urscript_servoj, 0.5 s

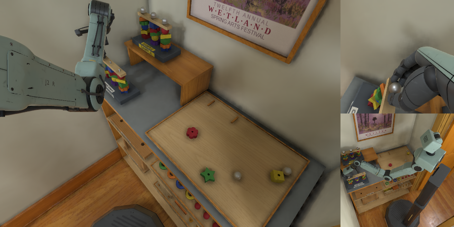R joints -24 32 80 19 -79 -29, 672 348 175, 2 3 -100, 58 81 3, 23, tips 19 35 149, 30 77 150, 8 77 150, -13 48 80. Torso joints 833. Base. Camera 55 -283 678, 59 25 -76, 39 -92 0
servoj([-0.4104, 0.5666, 1.3982, 0.3327, -1.3720, -0.5021])
rq_move(203)
set_thumb([0.019, 0.035, 0.149])
set_index([0.030, 0.077, 0.150])
set_middle([0.008, 0.077, 0.150])
set_ring([-0.013, 0.048, 0.080])
set_torso([0.833])
set_base([0.000, 0.000, 0.0000])

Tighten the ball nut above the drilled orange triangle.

servoj([-0.4104, 0.5662, 1.3990, 0.3329, -1.3722, -0.5024])
rq_move(250)
set_thumb([0.023, 0.068, 0.137])
set_index([0.029, 0.059, 0.144])
set_middle([0.007, 0.061, 0.143])
set_ring([-0.013, 0.048, 0.076])
set_base([0.000, 0.000, -0.0002])
